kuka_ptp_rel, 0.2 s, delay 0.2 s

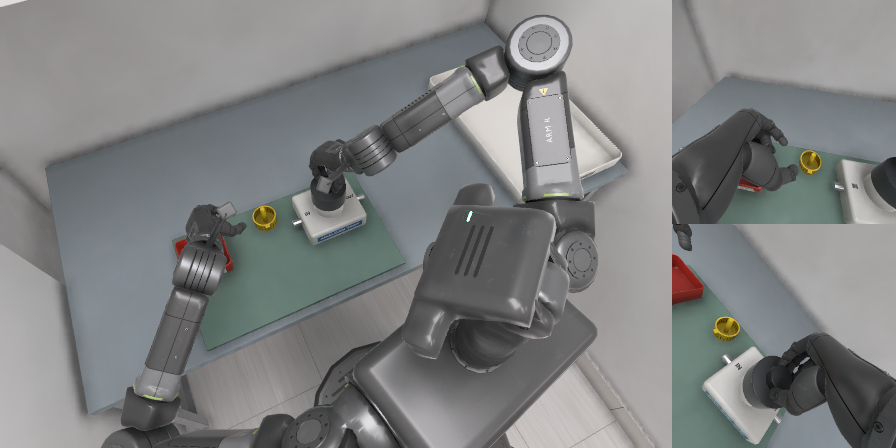R joints 123 34 -126 121 -117 57 -89, 455 -109 1014, 0 -1 -100, 100 10 0, 30, tips 15 25 124, 21 71 125, 4 69 125, -12 63 122, -28 66 110. L joints 49 47 -42 123 45 -70 86, 488 116 1040, 15 -63 -76, -97 -23 0, 19, tips 15 -23 124, 16 -70 125, 6 -43 75, -10 -40 66, -22 -39 60. Torso joints 322. Base. Camera 3 218 1825, 38 -30 -88, -62 -79 0

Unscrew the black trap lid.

R: PTP_REL {A1 -2.59, A2 2.47, A3 3.04, A4 -1.46, A5 5.46, A6 -1.78, A7 -13.43}
R: GRIP(32.3)
R: SET_thumb({thumb_x -0.1, thumb_y -10.1, thumb_z 2.0})
R: SET_index({index_x 0.2, index_y 7.1, index_z 1.0})
R: SET_middle({middle_x -0.1, middle_y 4.1, middle_z 1.0})
R: SET_ring({ring_x 0.0, ring_y 2.1, ring_z 0.0})
R: SET_little({little_x -0.1, little_y 2.1, little_z 0.0})
L: PTP_REL {A1 -0.04, A2 0.05, A3 0.01, A4 0.04, A5 0.00, A6 0.04, A7 0.01}
L: GRIP(18.9)
